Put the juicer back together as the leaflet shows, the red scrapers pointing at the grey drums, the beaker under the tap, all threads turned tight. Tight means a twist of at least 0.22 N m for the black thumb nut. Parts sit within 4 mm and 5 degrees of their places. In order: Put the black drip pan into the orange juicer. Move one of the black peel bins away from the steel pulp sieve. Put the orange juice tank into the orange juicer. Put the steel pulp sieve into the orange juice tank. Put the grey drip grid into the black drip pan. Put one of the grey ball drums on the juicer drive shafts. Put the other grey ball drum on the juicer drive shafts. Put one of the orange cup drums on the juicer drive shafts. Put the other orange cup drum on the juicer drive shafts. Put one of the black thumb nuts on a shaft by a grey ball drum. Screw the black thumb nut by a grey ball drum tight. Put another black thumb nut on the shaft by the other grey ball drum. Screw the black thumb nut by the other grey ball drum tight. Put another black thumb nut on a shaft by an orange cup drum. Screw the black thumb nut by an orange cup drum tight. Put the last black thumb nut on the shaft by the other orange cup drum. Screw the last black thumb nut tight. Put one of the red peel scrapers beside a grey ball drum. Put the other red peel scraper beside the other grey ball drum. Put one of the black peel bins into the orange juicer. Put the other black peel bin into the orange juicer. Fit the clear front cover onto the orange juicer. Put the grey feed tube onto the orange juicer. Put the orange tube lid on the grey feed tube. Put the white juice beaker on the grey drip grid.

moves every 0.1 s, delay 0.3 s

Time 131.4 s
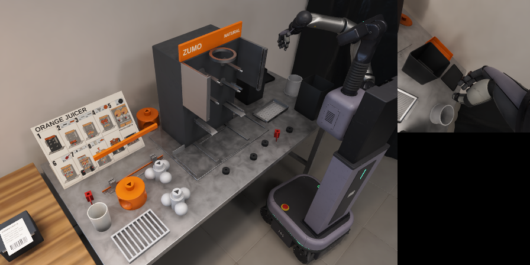C542 R608676606508600500453504588018t513524605i518555605m503555605r490556602e689651588

R496528520501498501500
R495540528501497502500
R494548533501497503500
R494552535502497503500
R494553535502497503500
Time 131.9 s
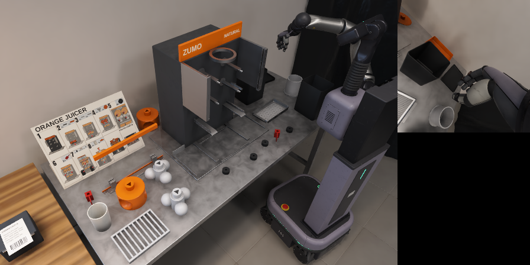C542 R607679609508600500452503588018t513524605i518555605m503555605r490556602e689653590

R495553535502496503500
R496554535502496503500
R497555534502496504500
R498555534503496504500
R498555533503496504500
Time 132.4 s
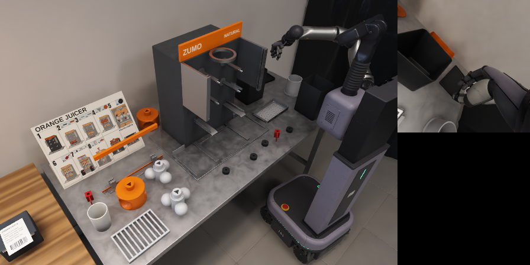C542 R605700623504600503448500585018t513524605i518555605m503555605r490556602e691662597

R499555532503496504500
R500556531502496504500
R501556529502496504500
R501553527502496504500e500531510
R502543521502496503500
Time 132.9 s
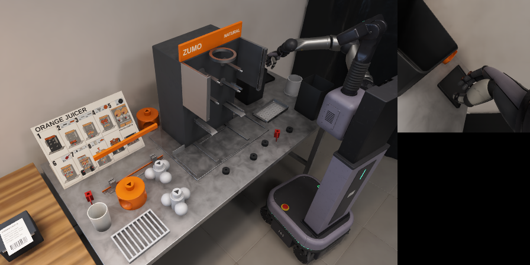C542 R604722638499600506443494582018t513524605i518555605m503555605r490556602e692673603

R502531515502497502500
R501517508
hold
hold
hold
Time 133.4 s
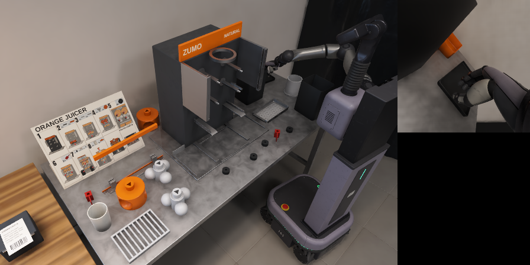C542 R604742648494600508439490579018t513524605i518555605m503555605r490556602e692684607

hold
R497491498502499502500
R492482498505497504500
R486466495508494508500
R481453492511493511500
R478445490512492513500
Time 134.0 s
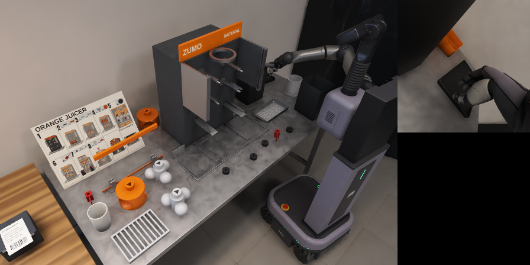C542 R604744649493599509439489578018t513524605i518555605m503555605r490556602e692685607

R478444490512492513500e507490497
R482454491510493511500
R488466493507494508500
R493480495504496505500
hold
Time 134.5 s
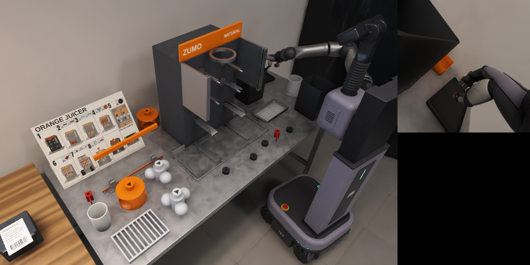C542 R596727647478595521435469569018t513524605i518555605m503555605r490556602e695680606

hold
hold
hold
hold
B496494506
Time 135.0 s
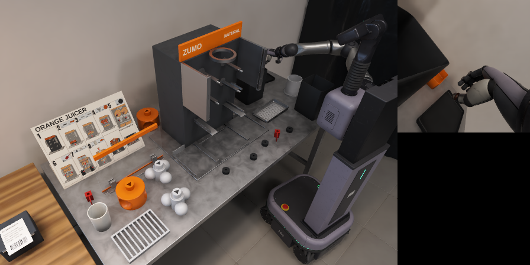C542 R593718646469592525434460563018t513524605i518555605m503555605r490556602e696679605

B489483515
B481471525
B474461534
R503498499 B470453541
B468449544
B468448545
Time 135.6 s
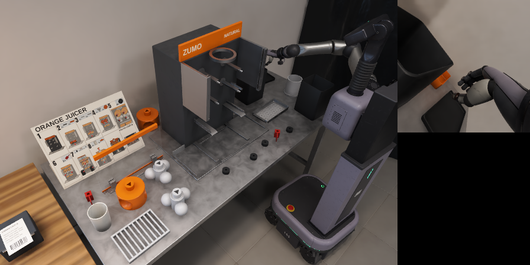C542 R595718641468592524430460560018t513524605i518555605m503555605r490556602e699679606

B470451543
B473457537
B478466530
B485477521
B493490510
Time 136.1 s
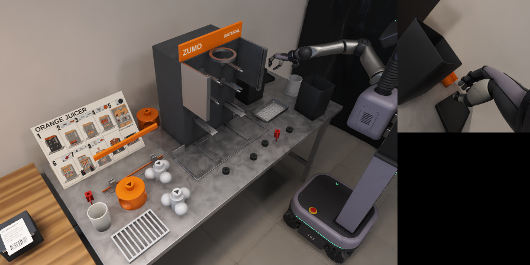C542 R606717629465592518422460548018t513524605i518555605m503555605r490556602e714679610

B497494505
B496488508
B491476515
B486465522
B483455529
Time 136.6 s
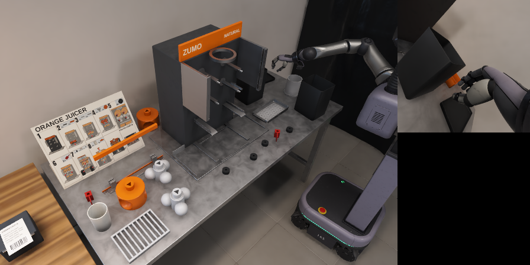C542 R609718624464592516419460543018t513524605i518555605m503555605r490556602e719679613

B481448534
B479443537
B477439539
B477438541
B477439540
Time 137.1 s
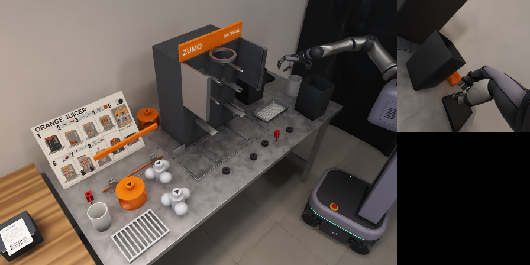C542 R619718624462592513415460535018t513524605i518555605m503555605r490556602e729679622

B479442538
B481447535
B483454530
B485463524
B489473518
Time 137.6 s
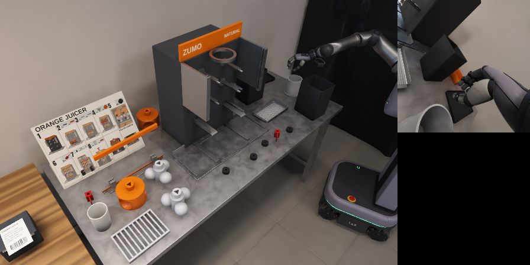C542 R634718625461592507411460522018t513524605i518555605m503555605r490556602e742679639

B494483511
B498492505
B502493504
B506485507
B511473512
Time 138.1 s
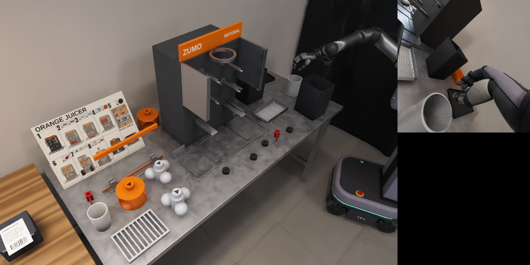C542 R641718626460592504410460516018t513524605i518555605m503555605r490556602e748679649

B514462517
B517454521
B520448525
B523443527
B524439528
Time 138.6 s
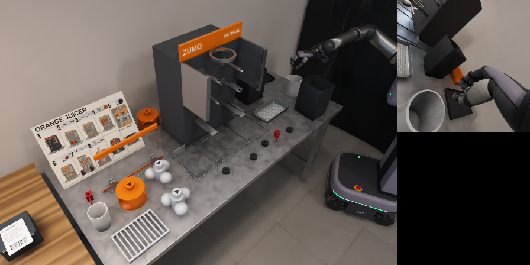C542 R639718634460592503409460512018t513524605i518555605m503555605r490556602e746679659

B524438529
B524438529
B523440528
B522445526
B519451524
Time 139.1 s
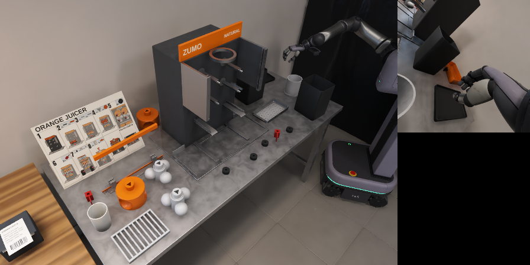C542 R632718653460592498408460503018t513524605i518555605m503555605r490556602e737679688

B516458520
B513466516
B509476511
B505487506
hold
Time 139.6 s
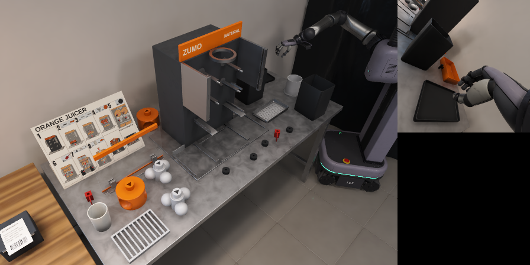C542 R625718668461592495408460494018t513524605i518555605m503555605r490556602e725679714

hold
hold
hold
hold
hold
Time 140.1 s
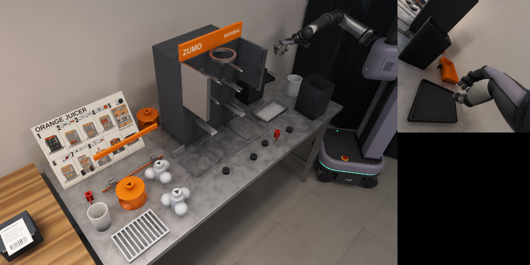C542 R623718670461592494409460493018t513524605i518555605m503555605r490556602e722679720

hold
R497507501500498502500
R492516505500496505500
R484530512499491509500
R479539518498486511500
R479543522498482511500
